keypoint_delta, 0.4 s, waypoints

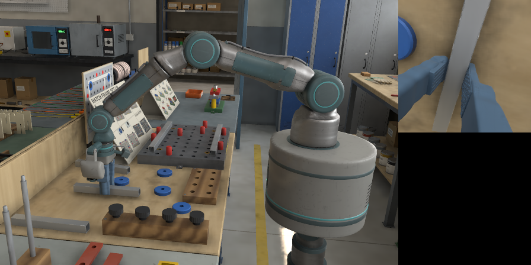R -297 579 1141, 0 100 0, -13 0 -99, 24. Base. Camera 598, 1 31 95, 100 -2 0

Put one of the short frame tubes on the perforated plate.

R513427525500500490502500511 B501500500
